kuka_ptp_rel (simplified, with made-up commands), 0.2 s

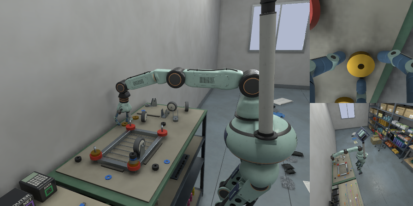R joints -3 76 26 0 69 22, 715 37 25, 6 0 -100, 94 -33 6, 59, tips 0 -37 146, 33 19 146, -33 19 147. Torso joints 301. Base. Camera 19 1095 607, 38 -86 -34, -92 -39 -4

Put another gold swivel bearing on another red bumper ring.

PTP_REL {A1 0.01, A2 0.23, A3 -0.44, A4 0.01, A5 0.22, A6 -0.01}
GRIP(49.6)
SET_thumb({thumb_x 0.0, thumb_y 5.1, thumb_z 0.1})
SET_index({index_x -4.5, index_y -2.8, index_z 1.1})
SET_middle({middle_x 5.0, middle_y -2.9, middle_z -0.1})
